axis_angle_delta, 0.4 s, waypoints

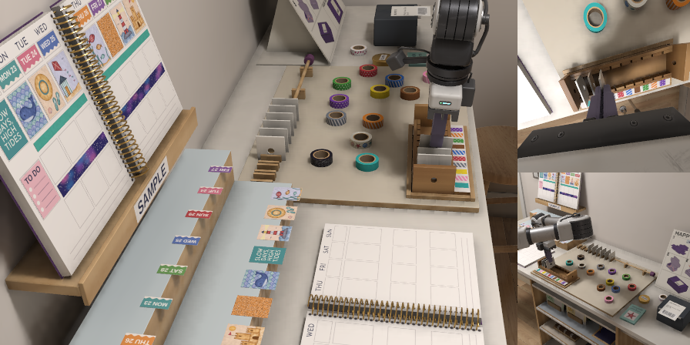R 555 122 88, 8 -9 -99, 13 -99 10, 2. Camera 442 1105 647, 35 -77 -53, -93 -37 -8

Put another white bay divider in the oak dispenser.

position: 0.2 0.0 -0.4; rotation: 0.60 0.58 0.55 4.6; gripper: 0.0
